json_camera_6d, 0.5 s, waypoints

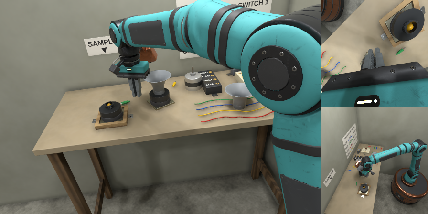R -88 -51 845, 11 83 54, -95 -8 31, 8. Camera 514, -11 -83 -55
{"arm": {"position": [-0.088, -0.051, 0.845], "rotation": [-0.303, 0.547, -0.781, -0.947, -0.080, 0.311], "gripper": 0.008}}

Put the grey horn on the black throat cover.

{"arm": {"position": [0.055, -0.066, 0.838], "rotation": [0.664, 0.345, -0.663, -0.739, 0.438, -0.512], "gripper": 0.009}}
